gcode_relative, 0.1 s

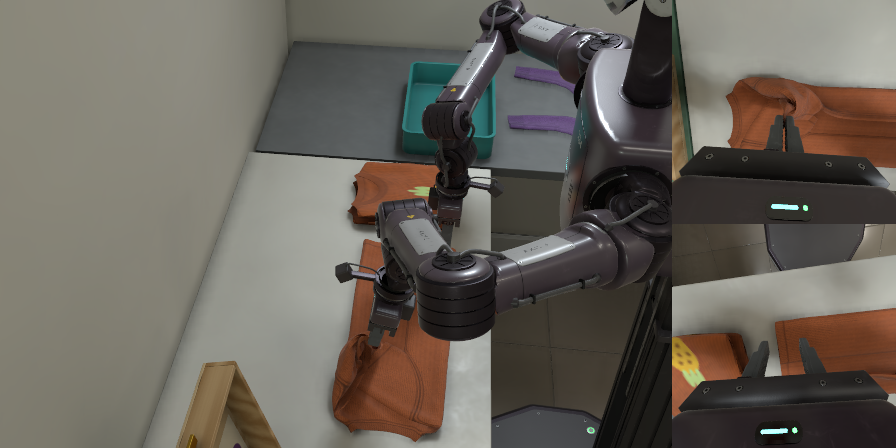R 329 -192 61, 1 0 -100, 1 100 0, 43. L 435 154 113, 20 0 -98, 0 -100 0, 3. Base. Camera 328 1131 1245, 13 -74 -66, -99 -17 -1

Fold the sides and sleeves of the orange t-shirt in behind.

T2 G91 G1 X-7.8 Y0.3 Z-5.7 A-0.1 B-1.8 C0.0 S5.8
